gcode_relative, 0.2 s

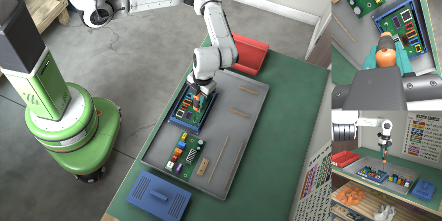R 734 -110 203, -1 -2 -100, -87 49 0, 31. Base. Camera 770 -750 1187, -13 49 -86, 97 24 -1

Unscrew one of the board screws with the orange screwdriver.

G91 G1 X1.4 Y-1.3 Z0.1 A0.0 B-0.2 C-24.3 S0.0
